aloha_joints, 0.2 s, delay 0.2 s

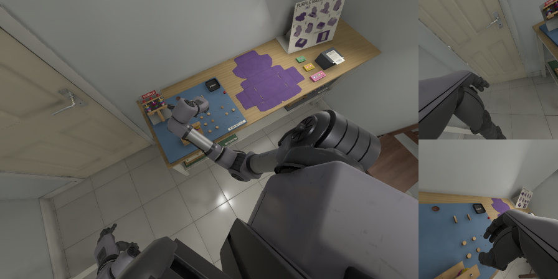R joints 8 -7 101 -45 -101 74, 432 -338 1024, 0 0 -100, 9 -100 0, 29, tips 15 25 124, 22 68 125, 5 69 126, -11 40 66, -27 38 59. L joints -14 6 128 4 -77 4, 391 290 1015, 0 0 -100, -100 0 0, 96, tips 15 12 123, 26 -105 124, 5 -106 125, -16 -106 122, -40 -102 103. Torso joints 626. Base. Camera 187 -45 1710, 16 -27 -95, -86 -51 0
[-0.239, 0.112, 2.235, 0.074, -1.348, 0.071, 1.00, 0.015, 0.012, 0.123, 0.026, -0.105, 0.124, 0.005, -0.106, 0.125, -0.016, -0.106, 0.122, -0.040, -0.102, 0.103, 0.138, -0.117, 1.755, -0.781, -1.758, 1.291, 0.30, 0.015, 0.025, 0.124, 0.022, 0.068, 0.125, 0.005, 0.069, 0.126, -0.011, 0.040, 0.066, -0.027, 0.038, 0.059, 0.626, 0.000, 0.000, 0.000]

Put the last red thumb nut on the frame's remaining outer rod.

[-0.239, 0.113, 2.235, 0.073, -1.348, 0.071, 1.00, 0.015, 0.012, 0.123, 0.026, -0.105, 0.124, 0.005, -0.106, 0.125, -0.016, -0.106, 0.122, -0.040, -0.102, 0.103, 0.138, -0.118, 1.755, -0.779, -1.759, 1.290, 0.30, 0.015, 0.025, 0.124, 0.023, 0.068, 0.125, 0.005, 0.070, 0.125, -0.011, 0.040, 0.066, -0.027, 0.038, 0.059, 0.626, -0.017, -0.110, 0.000]
